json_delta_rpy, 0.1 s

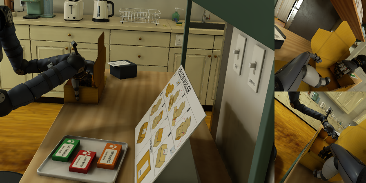R 503 -33 899, 0 16 -99, 2 99 16, 43, tips 15 14 124, 21 72 125, 4 72 125, -12 72 121, -27 76 110. L 508 167 933, -1 -97 -23, -99 3 -12, 60, tips 25 -13 125, 24 -86 126, 10 -89 125, -10 -41 64, -21 -39 59. Base. Camera 752 -1356 1425, 1 94 -35, 100 1 5

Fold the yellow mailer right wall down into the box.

{"right": {"position": {"x": 0.0, "y": -1.0, "z": -2.3}, "rotation": {"roll": -1.5, "pitch": -0.1, "yaw": 0.0}, "grip": 0.42, "index": {"index_x": 0.0, "index_y": -1.5, "index_z": 0.0}, "middle": {"middle_x": 0.0, "middle_y": 2.0, "middle_z": 0.0}, "ring": {"ring_x": 0.0, "ring_y": -1.6, "ring_z": 0.0}, "little": {"little_x": 0.0, "little_y": -1.7, "little_z": 0.0}}, "left": {"grip": 0.66}}
